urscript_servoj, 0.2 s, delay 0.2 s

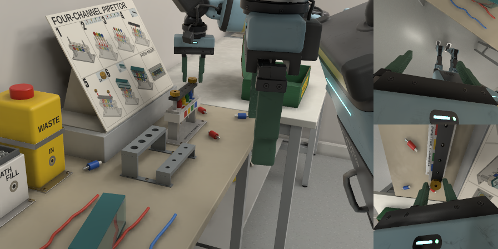R joints 119 84 -85 92 -90 99 91, 428 -569 143, -1 0 -100, 99 12 -1, 34. L joints 7 129 60 129 -40 89 -114, 291 222 325, 0 0 -100, 0 -100 0, 110. Torso joints 418. Base. Camera 330 660 502, 8 -92 -38, -99 -10 4
servoj([2.0774, 1.4673, -1.4892, 1.6022, -1.5633, 1.7207, 1.5842]) # right
rq_move(175) # right
servoj([0.1187, 2.2489, 1.0438, 2.2579, -0.7044, 1.5616, -1.9890]) # left
rq_move(0) # left
set_torso([0.418])
set_base([0.000, 0.000, 0.0000])

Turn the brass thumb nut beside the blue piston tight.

servoj([2.0279, 1.4656, -1.4354, 1.6015, -1.5684, 1.7273, 0.6728]) # right
